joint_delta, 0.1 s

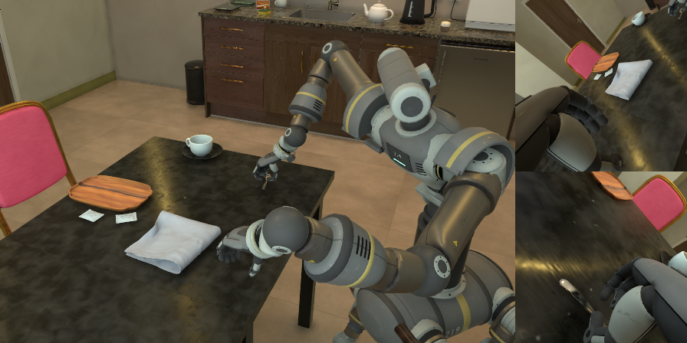R joints 67 116 -89 134 7 -38 112, 404 -483 19, 1 0 -100, 83 -55 1, 7, tips 14 25 90, 15 54 91, 5 36 62, -8 34 55, -18 33 50. L joints 105 30 -36 64 92 -93 -50, 780 170 263, 4 -17 -98, -21 96 -18, 36, tips 13 -15 104, 18 -64 105, 3 -64 105, -11 -64 102, -23 -66 91. Torso joints 130. Camera 1082 841 865, -39 -79 -48, -90 43 1

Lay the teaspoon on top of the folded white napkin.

R509505475480477523518501t500499501i499501501m500500501r500500500l500501500 Lt500500500i500500501m500500500l501500500
